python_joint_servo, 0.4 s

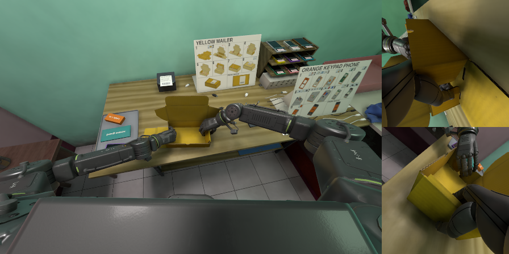R joints 61 41 -90 91 101 -45 -58, 459 -80 18, 1 4 -100, -6 100 4, 17, tips 12 27 104, 18 56 105, 3 56 105, -11 54 103, -23 55 92. L joints 29 53 -74 118 -7 -30 -8, 456 116 26, 79 9 -60, -7 100 6, 0, tips 13 -32 105, 17 -42 105, 3 -42 105, -9 -40 102, -23 -39 91. Torso joints 751. Base. Head 1 57. Camera 123 2 608, 54 1 -84, 1 -100 0
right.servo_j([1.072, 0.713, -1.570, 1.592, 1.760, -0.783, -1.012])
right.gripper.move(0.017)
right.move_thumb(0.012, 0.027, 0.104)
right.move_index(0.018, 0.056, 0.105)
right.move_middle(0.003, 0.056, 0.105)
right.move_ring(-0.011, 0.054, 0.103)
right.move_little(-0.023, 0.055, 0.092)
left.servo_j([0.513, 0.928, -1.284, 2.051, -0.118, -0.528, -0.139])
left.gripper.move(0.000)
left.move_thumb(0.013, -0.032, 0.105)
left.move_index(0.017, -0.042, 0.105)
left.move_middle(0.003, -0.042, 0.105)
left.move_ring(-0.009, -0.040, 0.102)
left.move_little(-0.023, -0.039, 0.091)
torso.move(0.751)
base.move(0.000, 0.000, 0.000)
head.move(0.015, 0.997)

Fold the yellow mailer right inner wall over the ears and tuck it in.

right.servo_j([1.071, 0.714, -1.570, 1.592, 1.760, -0.784, -1.013])
right.gripper.move(0.000)
right.move_thumb(0.016, 0.053, 0.091)
right.move_index(0.017, 0.043, 0.100)
right.move_middle(0.004, 0.048, 0.102)
right.move_ring(-0.010, 0.049, 0.101)
right.move_little(-0.023, 0.053, 0.092)
left.servo_j([0.513, 0.924, -1.285, 2.049, -0.119, -0.537, -0.138])
left.move_thumb(0.015, -0.060, 0.091)
left.move_index(0.015, -0.019, 0.093)
left.move_middle(0.003, -0.041, 0.105)
left.move_ring(-0.009, -0.036, 0.100)
left.move_little(-0.024, -0.039, 0.091)
head.move(0.013, 0.997)
